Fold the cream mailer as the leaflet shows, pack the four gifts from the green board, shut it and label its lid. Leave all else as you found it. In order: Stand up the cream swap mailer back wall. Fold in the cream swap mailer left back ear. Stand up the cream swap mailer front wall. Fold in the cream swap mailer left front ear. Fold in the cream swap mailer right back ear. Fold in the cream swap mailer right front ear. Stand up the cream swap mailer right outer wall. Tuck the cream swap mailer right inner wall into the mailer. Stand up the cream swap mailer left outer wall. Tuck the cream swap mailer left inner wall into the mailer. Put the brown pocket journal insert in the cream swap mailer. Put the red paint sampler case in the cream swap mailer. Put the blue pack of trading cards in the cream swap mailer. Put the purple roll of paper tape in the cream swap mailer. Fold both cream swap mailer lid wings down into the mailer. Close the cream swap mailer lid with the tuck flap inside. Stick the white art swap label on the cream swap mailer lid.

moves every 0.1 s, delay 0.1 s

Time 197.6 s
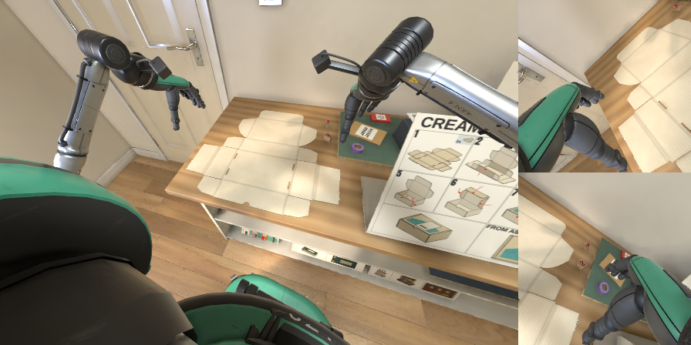C552 R554573345500600501542499591096t515488623i521606624m504606625r487607622l472604602e598546258 L445572361500600500458500409096t515512623i521394624m504394625r487393622l472396602e397572282 E525545

hold
E491499
E468497
E434494
E399491
E372488
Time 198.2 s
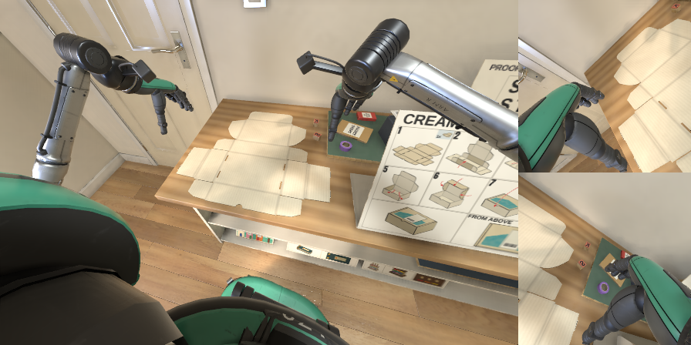C552 R537573351500600501528499596096t515488623i521606624m504606625r487607622l472604602e593546271 L426572352500600500471500404096t515512623i521394624m504394625r487393622l472396602e391572266 E517544

E358487
E360487
E377489
E408492
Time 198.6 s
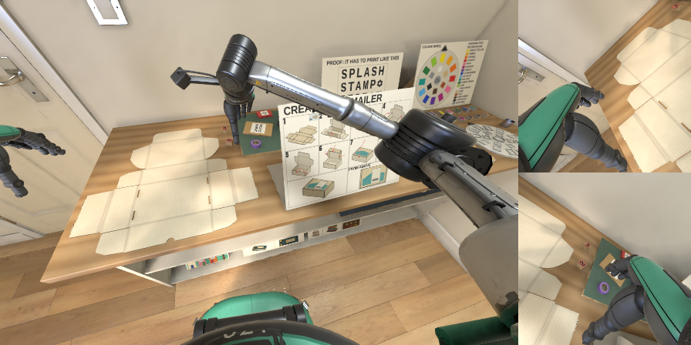C548 R459574348500600501467499595096t515488623i521606624m504606625r487607622l472604602e551547316 L368573285500600500532500405096t515512623i521394624m504394625r487393622l472396602e389574195 E481541

hold
hold
hold
hold
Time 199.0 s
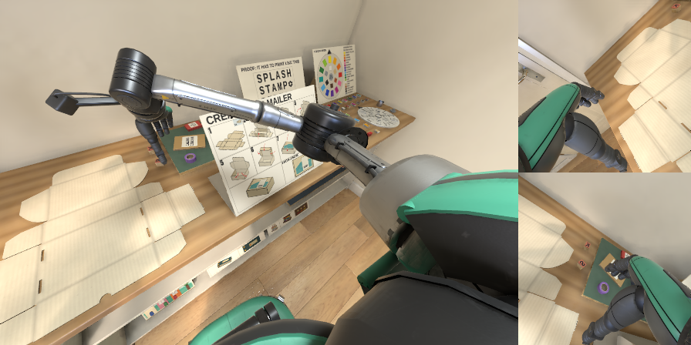C547 R438575339500600501451499587096t515488623i521606624m504606625r487607622l472604602e534548323 L360573260500600500549500413096t515512623i521394624m504394625r487393622l472396602e397574175 E470540

hold
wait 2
E503501
E521506
E545514
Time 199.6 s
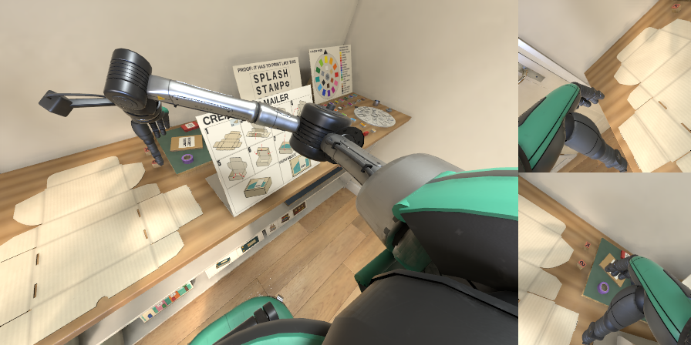C547 R439575339500600501452499588096t515488623i521606624m504606625r487607622l472604602e535548323 L361573261500600500548500412096t515512623i521394624m504394625r487393622l472396602e397574176 E471540

E564520
E561519
hold
hold
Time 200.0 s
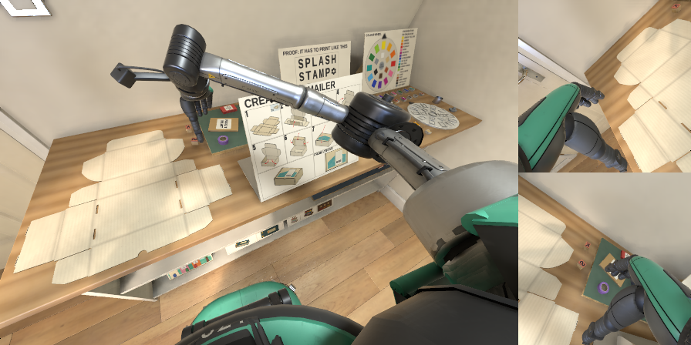C552 R467573352500600501473499596096t515488623i521606624m504606625r487607622l472604602e556546313 L372572293500600500527500404096t515512623i521394624m504394625r487393622l472396602e387572202 E484545

hold
hold
hold
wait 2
R500497500e502492501 L500498500
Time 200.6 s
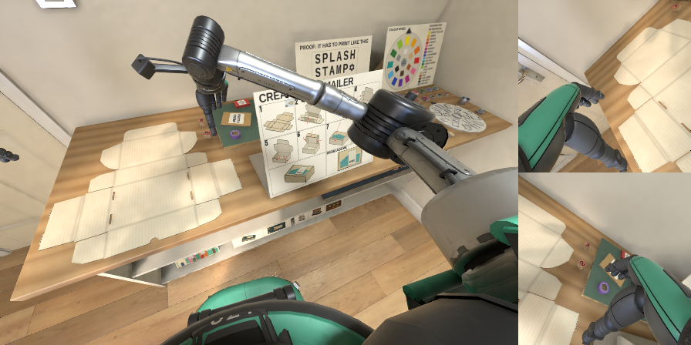C553 R470573352500600501476499597096t515488623i521606624m504606625r487607622l472604602e558546312 L374571297500600500524500403096t515512623i521394624m504394625r487393622l472396602e387572205 E486545

R500490499e505473501 L500491499e501493500
R500483499e506456499 L500483499e501485499
R501479499e506451496 L500479499e502480498
R501485499e504460496 L501485499e502483498
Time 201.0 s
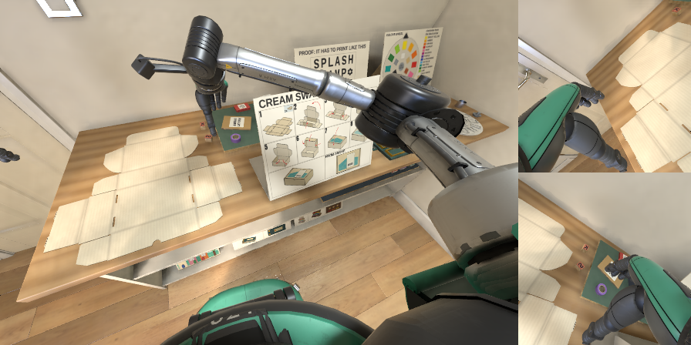C551 R469573355500600501476499597096t515488623i521606624m504606625r487607622l472604602e559538314 L373572299500600501524501403096t515512623i521394624m504394625r487393622l472396602e386574208 E486545

R501494500e502474498 L501494500e501491499
Re501489500 L500501501
R500502502
hold
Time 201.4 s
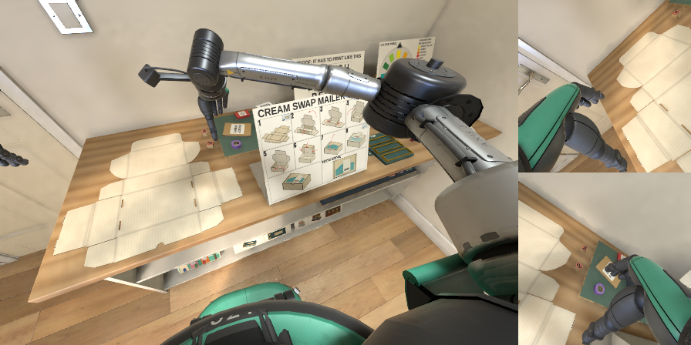C551 R469574355500600500476499597096t515488623i521606624m504606625r487607622l472604602e560533314 L373573300500600500524500403096t515512623i521394624m504394625r487393622l472396602e387573208 E486545

hold
hold
B499501500
B498505501
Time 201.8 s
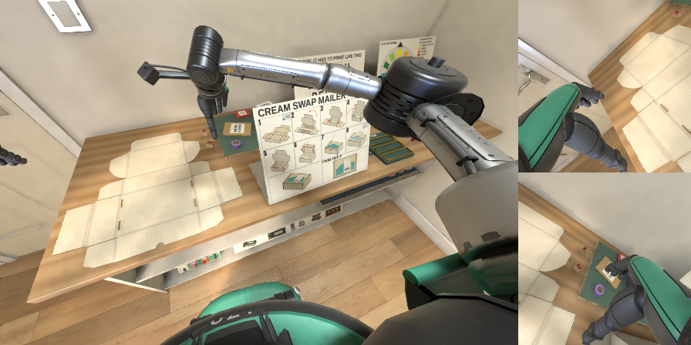C551 R469574356500600501475499597096t515488623i521606624m504606625r487607622l472604602e559533314 L373572300500600500524500403096t515512623i521394624m504394625r487393622l472396602e386573208 E486545

B496511503
B493518505
B490525506
B488531507
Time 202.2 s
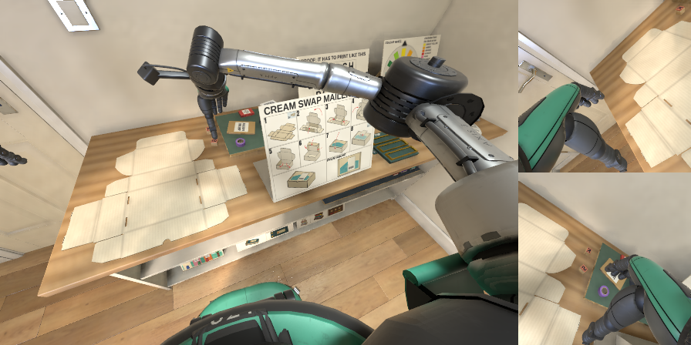C551 R469574355500600500475499597096t515488623i521606624m504606625r487607622l472604602e559533314 L373572299500600500524500403096t515512623i521394624m504394625r487393622l472396602e386573207 E486545

B486536508
B484540510
B483544510
B482547511
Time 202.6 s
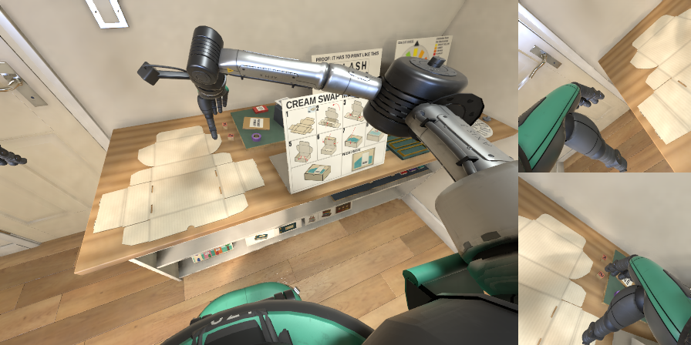C551 R469574355500600501475499597096t515488623i521606624m504606625r487607622l472604602e559533314 L373572300500600500524500403096t515512623i521394624m504394625r487393622l472396602e386573208 E486545

B481549512
B480550512
B480550512
B481549511
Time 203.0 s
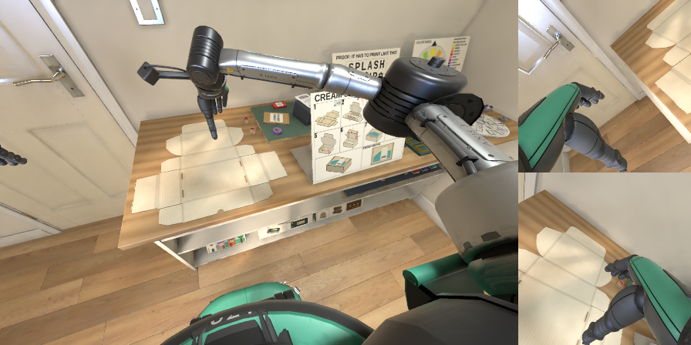C551 R469574356500600501475499597096t515488623i521606624m504606625r487607622l472604602e560533314 L373572300500600500524500403096t515512623i521394624m504394625r487393622l472396602e387573208 E486545

B482546511
B483543510
B484540510
B486536509
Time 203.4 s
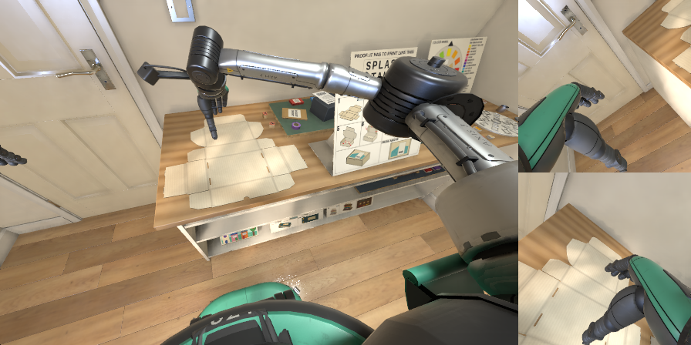C551 R469574356500600501475499597096t515488623i521606624m504606625r487607622l472604602e560533314 L373573300500600500524500403096t515512623i521394624m504394625r487393622l472396602e387573208 E486545

R501500500 B488530508
B491524506
B493518504
B496512502
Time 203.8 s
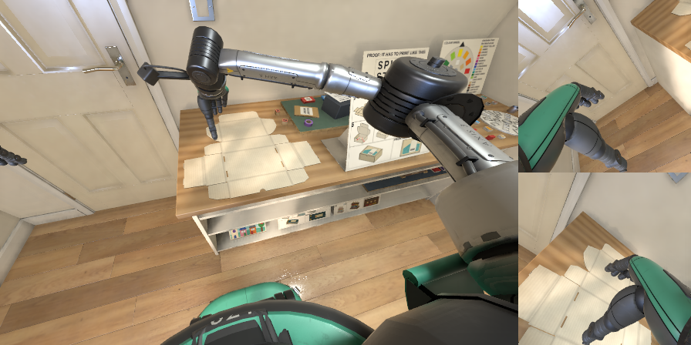C551 R469574356500600501475499597096t515488623i521606624m504606625r487607622l472604602e561533315 L373573300500600500524500403096t515512623i521394624m504394625r487393622l472396602e387573209 E486545

hold
hold
hold
hold
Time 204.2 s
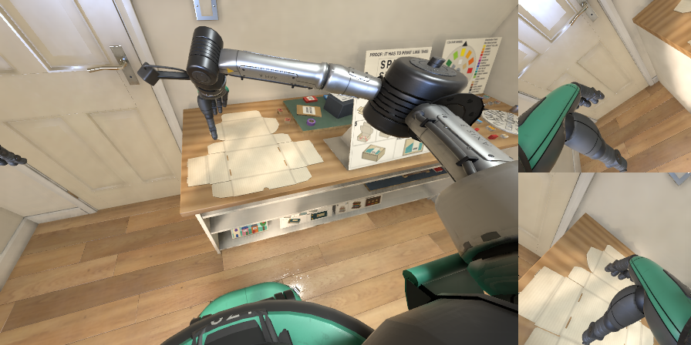C551 R469574355500600501475499597096t515488623i521606624m504606625r487607622l472604602e559533314 L373572300500600500524500403096t515512623i521394624m504394625r487393622l472396602e386573208 E486545

hold
hold
hold
hold
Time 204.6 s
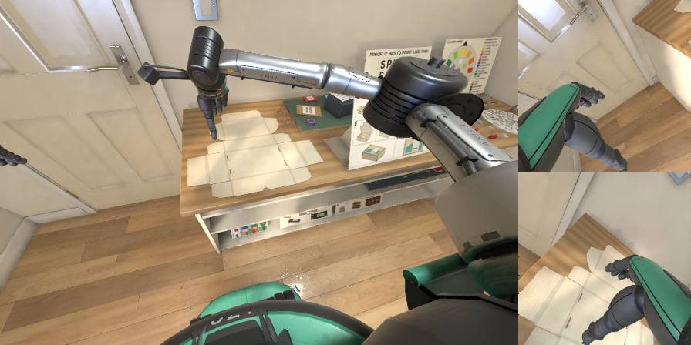C551 R469574356500600501475499597096t515488623i521606624m504606625r487607622l472604602e560533314 L373572300500600500524500403096t515512623i521394624m504394625r487393622l472396602e387573208 E486545

hold
R500500499
R497501497498500502500
R493503494495501505500
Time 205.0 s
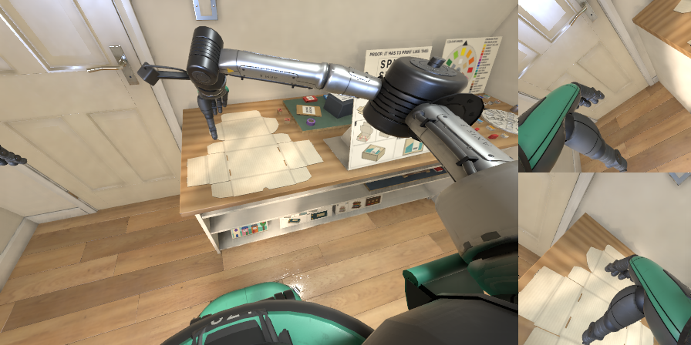C551 R468574355499600500475500597096t515488623i521606624m504606625r487607622l472604602e560533314 L373572300500600500524500403096t515512623i521394624m504394625r487393622l472396602e386573208 E486545

R489505490492501509500e502505500
R485507485488502513500e502506500
R480507480484503517500e504509499
R476505476480505521500e504511499
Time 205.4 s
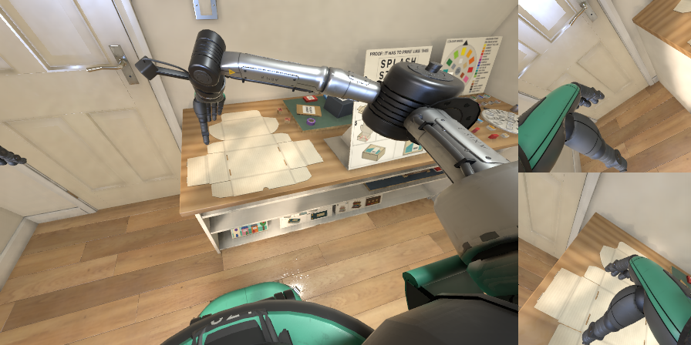C551 R462577349482597484477511597096t515488623i521606624m504606625r487607622l472604602e560536314 L373572300500600500524500403096t515512623i521394624m504394625r487393622l472396602e386573208 E486545

R473501472477507524500e506514498
R471496470472509527500e507518498
R469488470468511530500e507519497
R470481472463514532500e509521496
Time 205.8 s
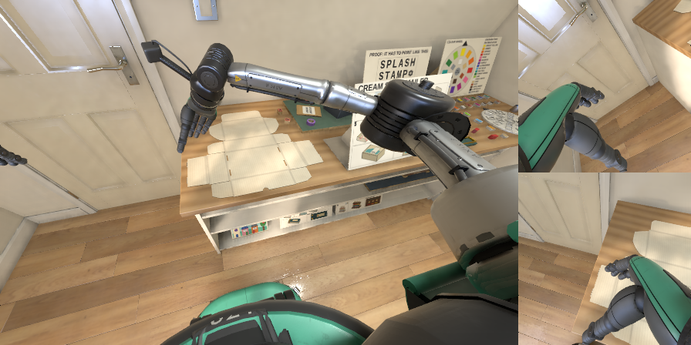C551 R447574334442567453479543588096t515488623i521606624m504606625r487607622l472604602e562542313 L373572300500600500524500403096t515512623i521394624m504394625r487393622l472396602e387573208 E486545

R472471476458516533500e509521495
R476463484453518534500e509523494
R482455496448521535500e510524493
R491451511443523535500e511525491
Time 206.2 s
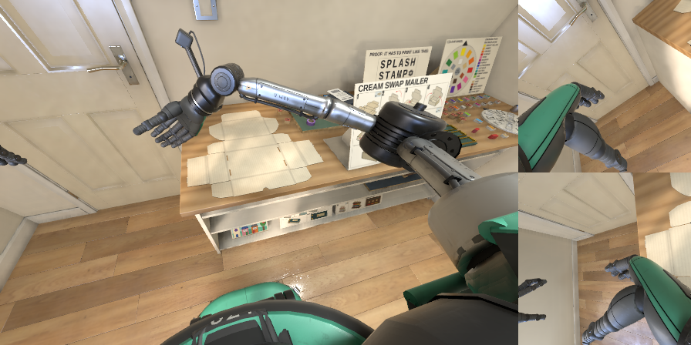C551 R437555329413496451468579552096t515488623i521606624m504606625r487607622l472604602e566551311 L373572300500600500524500403096t515512623i521394624m504394625r487393622l472396602e387573208 E486545

R501451525438524535500e511525490
R510455537434523535500e510524489
R515463543431522534500e507523490
R515472543428518533500e502521491
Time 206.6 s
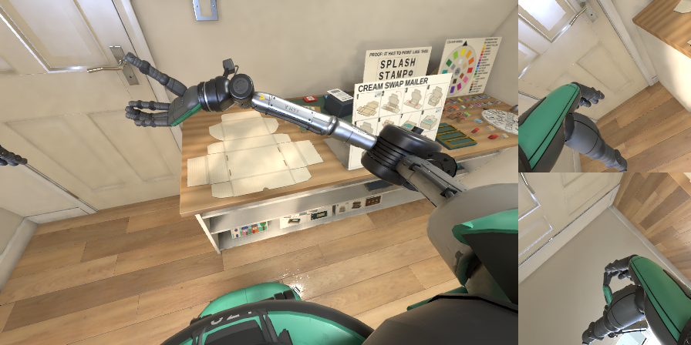C551 R440538344420440504440580497096t515488623i521606624m504606625r487607622l472604602e569560307 L373573300500600500524500403096t515512623i521394624m504394625r487393622l472396602e386573208 E486545

R511483536424514532500
R504496527422509531500
R499507518422507530500
R498515514426508527500
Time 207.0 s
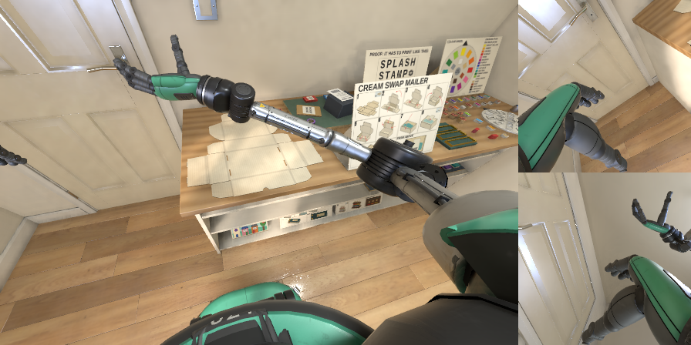C551 R444535359451459576413515452096t515488623i521606624m504606625r487607622l472604602e567565306 L373572300500600500524500403096t515512623i521394624m504394625r487393622l472396602e386573208 E486545

R504515517436513520500
R514508524451518511500
R528497530467523500500e498475512
R540487532479525490500e502467513
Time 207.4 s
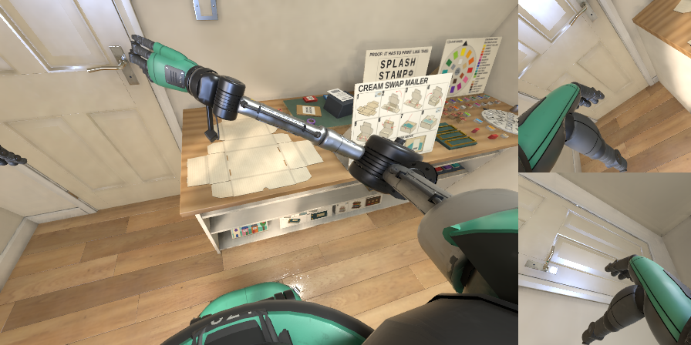C551 R452540371480520596405472486096t515488623i521606624m504606625r487607622l472604602e564560308 L373572300500600500524500403096t515512623i521394624m504394625r487393622l472396602e387573208 E486545

R548481528485524484500
R553481520486522482500
R558490512482521485500
R566506505474523492500
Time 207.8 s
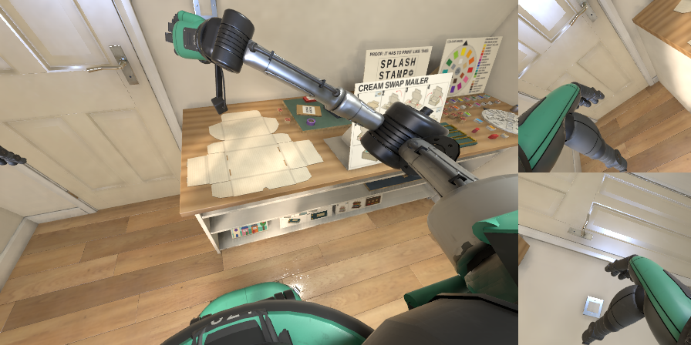C551 R472536378511539592402491516096t515488623i521606624m504606625r487607622l472604602e567547312 L373572300500600500524500403096t515512623i521394624m504394625r487393622l472396602e387573208 E486545

R574529500466528505500e524497495
R574547496463532515500
R566554493466534520500
R556550490471533520500
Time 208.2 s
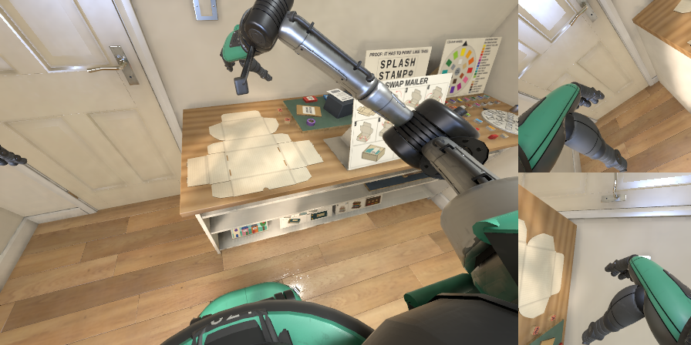C551 R503556374531582548421495561096t515488623i521606624m504606625r487607622l472604602e578550308 L373572300500600500524500403096t515512623i521394624m504394625r487393622l472396602e386573208 E486545

R549544489476532517500
R544537487480529514500
R539532487483527511500
R534526487486524509500
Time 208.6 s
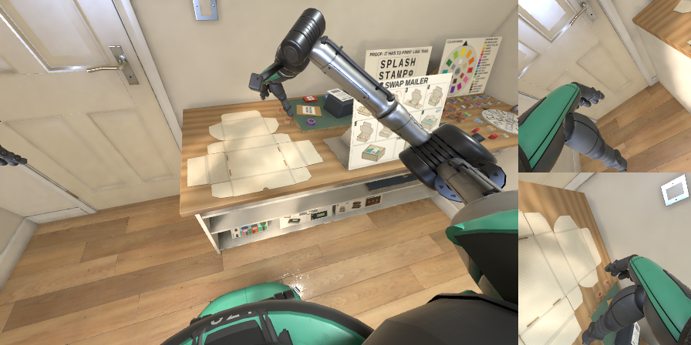C551 R520571368526596512451502587096t515488623i521606624m504606625r487607622l472604602e587556302 L373572300500600500524500403096t515512623i521394624m504394625r487393622l472396602e386573208 E486545

R528522488488521507500
R523517490491517505500e509509490
R518512492493514503500
R513508494495510502500
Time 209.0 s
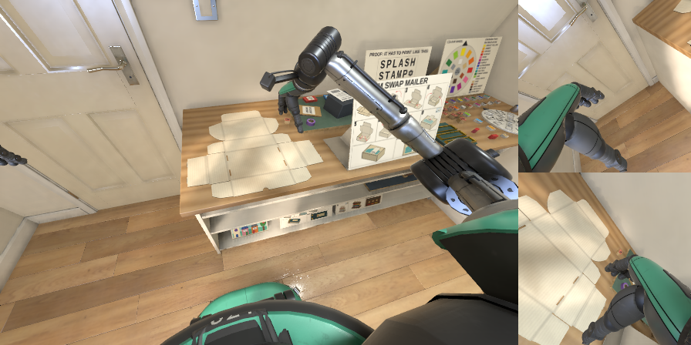C551 R528577364520598497469510595096t515488623i521606624m504606625r487607622l472604602e592560298 L373573300500600500524500403096t515512623i521394624m504394625r487393622l472396602e386573208 E486545

R508505496497506501500
R504502498498503501500
hold
hold
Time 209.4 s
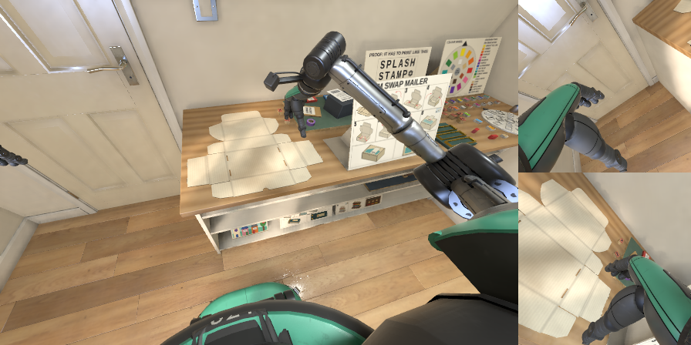C551 R530579363518598492475512596096t515488623i521606624m504606625r487607622l472604602e593560297 L373573300500600500524500403096t515512623i521394624m504394625r487393622l472396602e387573208 E486545

R500500500
hold
Lt500491501i501493497m500509500r500506501l500507504
Lt498487502i502495498m500513501r499513503l498510505
Lt498472503i503495498m499513501r498514503l497512506
Lt498471502i502495498m499513500r496514502l497512505
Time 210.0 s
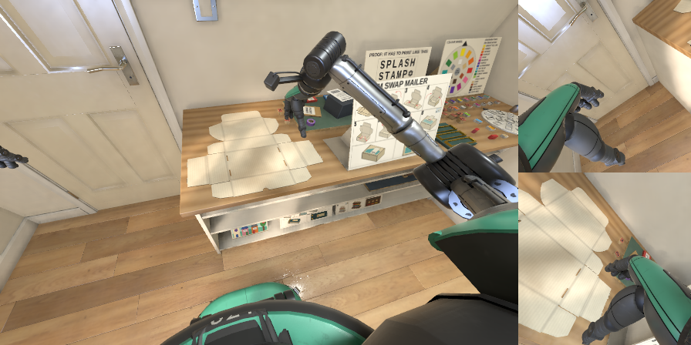C551 R530579363518598492475512596096t515488623i521606624m504606625r487607622l472604602e593560297 L373573300500600500524500403079t513493626i523391623m504407626r486406624l469406608e387573208 E486545

Lt501467498i501495498m500513499r497514501l498512504
Lt503468494i500495498m501513499r499514500l498512503
Lt505469491i500495497m501513498r501513499l499512503
Lt506471487i500495497m501512497r502513499l500512502
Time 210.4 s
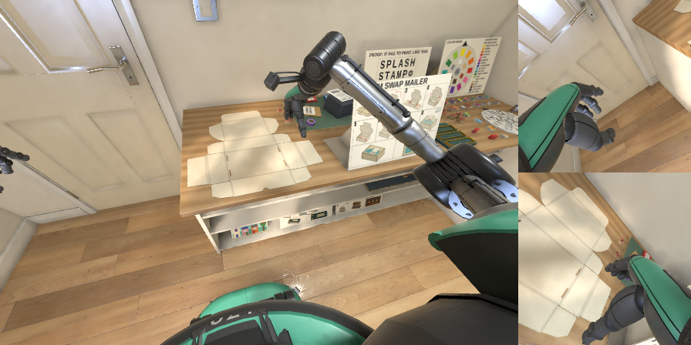C551 R530579363518598492475512596096t515488623i521606624m504606625r487607622l472604602e593560297 L373573300500600500524500403034t517454620i524386621m504423624r484423624l467421612e387573208 E486545

Lt506473484i501495497m500512497r502513498l502512501
Lt506476481m500512496r502513497l503511500
Lt505479479i501495497m500512495r501512497l504511500
Lt505483480i500495497m501511495r501512496l504511499
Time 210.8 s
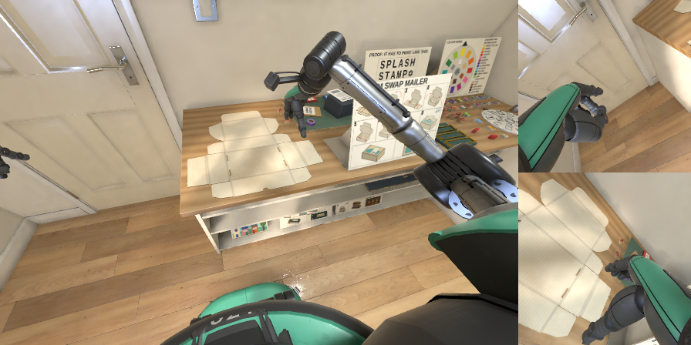C551 R530579363518598492475512596096t515488623i521606624m504606625r487607622l472604602e593560297 L373573300500600500524500403002t523427601i524385620m504436620r487437621l470434613e387573208 E486545

Lt503489486i500495497m501511494r501512495l504511498
Lt502494493i500495497m500510494r502511495l504511498
R502503503 L508503506499500500500i501495497m500510493r502511494l504510497
R505507507 L520507514496500499500t503499499i501495497m500509493r502510494l504510496
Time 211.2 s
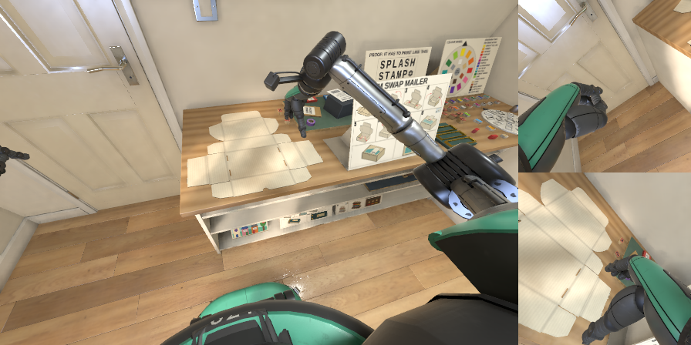C551 R531579364518598492475512596096t515488623i521606624m504606625r487607622l472604602e593560297 L375574301500600499524499403000t527417589i524384619m505451611r489453615l477448610e386573208 E486545

R508513512 L532512523494500499500t504500499i501495497m500509492r501510493l504510496
R511517517 L540515529493500498500t504501501i500495497m500508492r501510493l505509496
R513520520 L545517532493500498500t505502501i500495497m500508492r501509492l506508495
R513520521501500500500 L546517533492499498500t505502502i500495497m500507492r500509492l507506497
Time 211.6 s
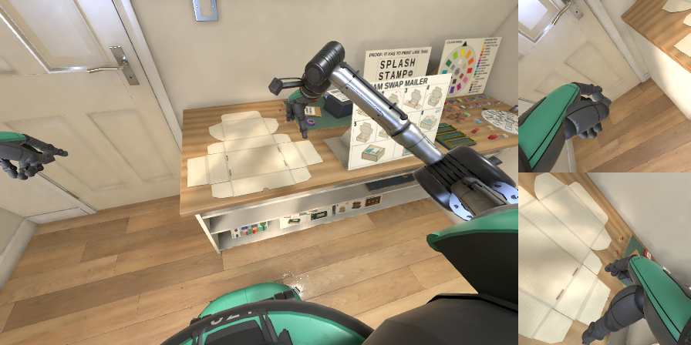C551 R535586370518598492475513596096t515488623i521606624m504606625r487607622l472604602e593561296 L391580312503599489524488404000t533418590i524381618m505461601r490465605l475458606e384570219 E486545

R513521521 L546517533492500498500t505502501i501495497m500507491r502508491l507505497
R513521521 L546517532492500497500t504499498i501495497m500506491r501507491l507505496
R513521521 L546517532493500497500t502498496i501495497m500505491r502507491l506502498
R513521521 L546517532493500498500t497499498i500495497m500505491r501506491l505501498
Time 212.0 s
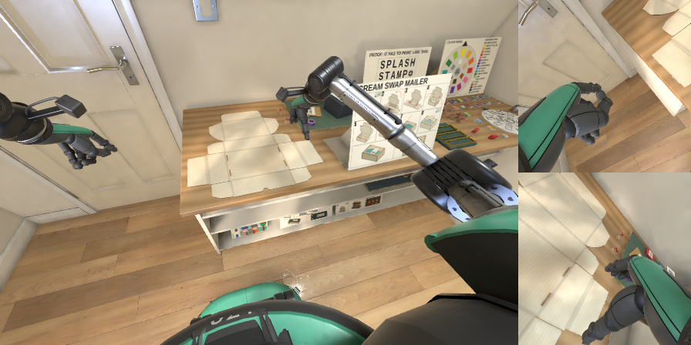C551 R540594378518598492475512596096t515488623i521606624m504606625r487607622l472604602e592563296 L407586323506597478524478406000t537418589i525376615m505468592r491473596l478463604e391572238 E486545

R513522521 L546517532493500499500t494499499i500495497m501504491r501505491l504501498
R513522521 L545517532492500498500t494500500i500495496m501503492l504502498
R512521517 L545517532492500498500t495499500i500495496m500501494r500501495l504502498
R509520513 L545518532493500498500t496500500i501496496m500500495r500500496l503500498
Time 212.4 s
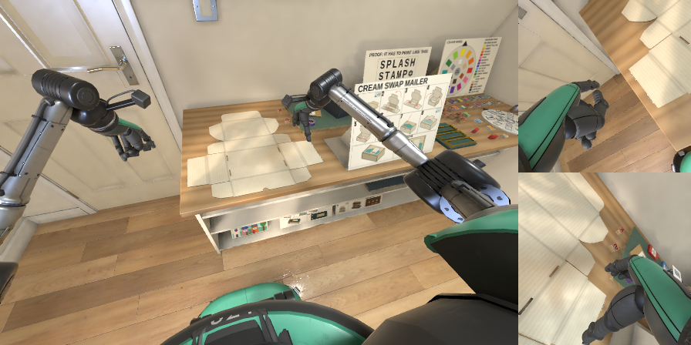C551 R545604387518598492475512596096t515488623i521606624m504606625r487607622l472604602e590564297 L428594338509593465523464410000t530417588i525370610m506472581r492478586l480466602e403573256 E486545

R506519508 L545518532493500498500i501495495m500499496r500500496l503499499
R503517505 L545517532493499498500t498500500i501494495m500498497r500499496l503499499
R501516503 L539519528494499499500i501492493m500498497r500499496l503500498
R501516501 L531524522495500499500t499500500i501493493m500498497r500499497
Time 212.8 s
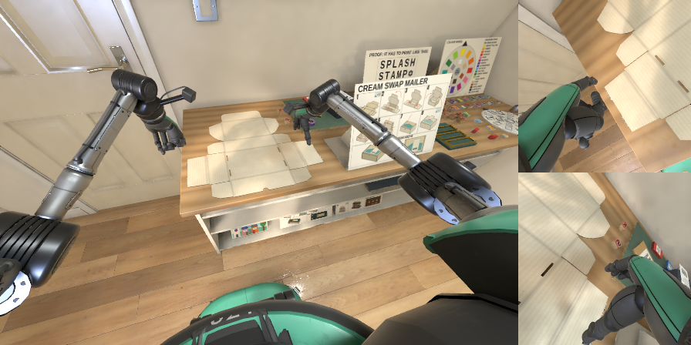C551 R546611389518598492475512596096t515488623i521606624m504606625r487607622l472604602e588566297 L445601349511589456523455414000t528417588i526362603m506470576r492477580l481467599e418570270 E486545

R501516500 L519528513m500498497r500499496l503500498e514495511
R500516499 L509528506i500496496m500498497r500499496l503500498e503500503
R499515500 L501528502m500498497l503500497
R499513500 L499526500t499500500i500496496m500498497r499499497l503500497
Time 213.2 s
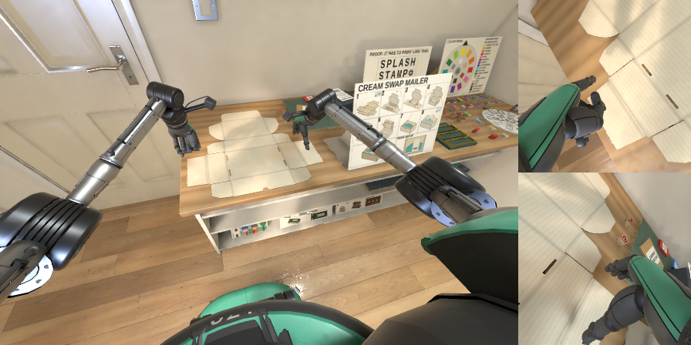C551 R547617389518598492475512596096t515488623i521606624m504606625r487607622l472604602e587568296 L449611352511588454522453415000t527417588i526360601m506467573r492476576l482468597e423569273 E486545

R500509500 L500519499i500496496m500498497r499498497l503501497
Li500496496m500498497r499498497l504501497
R500500499 L500501500i500497496m500498497r500498497l504501496
Lm500498497r500498497
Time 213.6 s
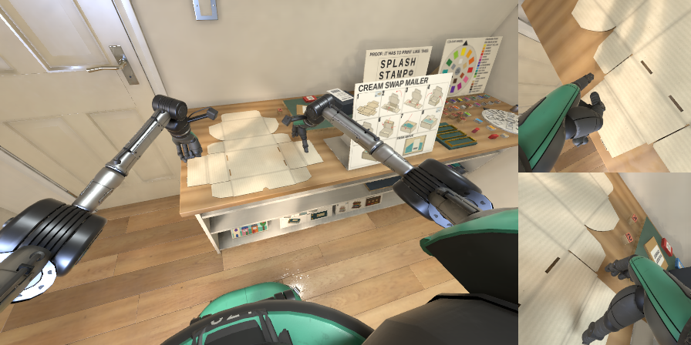C551 R546619389518598493475512596096t515488623i521606624m504606625r487607622l472604602e587569296 L449616352511588455522453414000t526417588i527355595m506465569r492473571l483469593e423570272 E486545

Li500501500m500498497r500498497l504501497
Li500502502m500497498r500498497l504501497
Lm500497498r500498497l503501497
R500500500 L500500500m500497498r499498497l503500497
R500501500 L500501500m500498498r499498497l503500497
R500502500 L500502500r499498498l503500497
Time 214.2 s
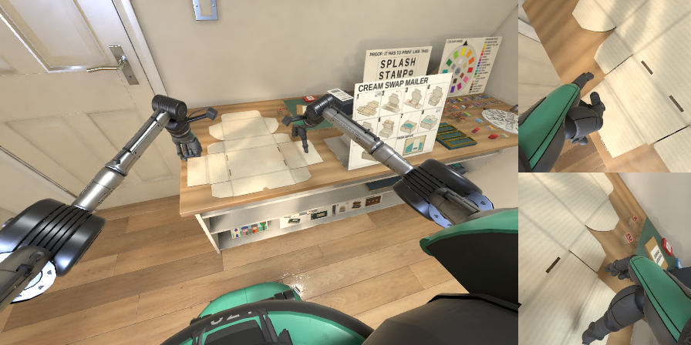C551 R547619389518598493475512596096t515488623i521606624m504606625r487607622l472604602e587569296 L449616352511589455522453414000t526417588i527357597m506460565r491470566l485470590e423570272 E486545

R500503500 L500503499r500497498l503500497
R500503500 L500503499r500497498l503500497
R500503500 L500503500r500497498l503500497
R500502499 L500503500r499497498l503500497
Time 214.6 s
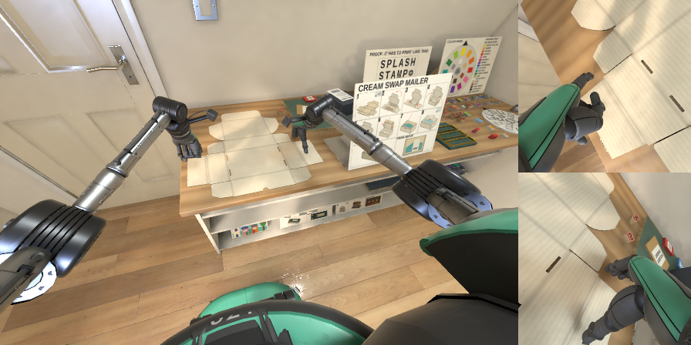C551 R547620389518598493475512596096t515488623i521606624m504606625r487607622l472604602e587569296 L449617352511589455522453414000t526417588i527357597m506460564r491466562l486470588e423571272 E486545

R500502499 L500503500r499497498l502500497
R500502500 L500503500r499497498l502500497
R500503500 L500502500l502500497
L500502499l502500496
